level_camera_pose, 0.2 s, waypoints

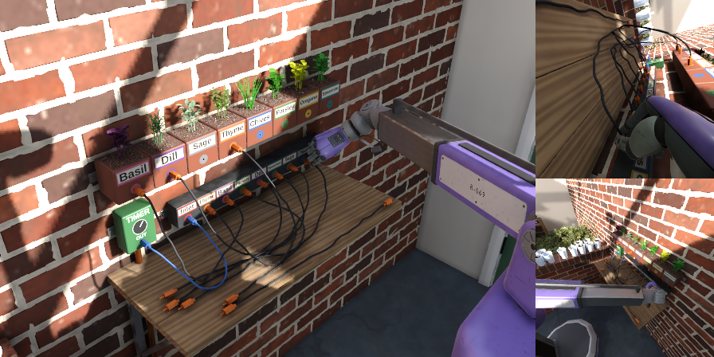R 148 790 1370, -40 79 47, -76 0 -65, 0, tips 16 42 123, 16 63 122, 6 37 87, -8 31 78, -18 32 71. Base. Camera 878, 0 53 85, 100 0 0
R537697592460579547424500435000t500500500i500500500m500500500r500500500l500500500 B500500500

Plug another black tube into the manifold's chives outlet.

R537697592460579547423500436001t500510496i501495499m500499500r500500499l501501499 B500499500
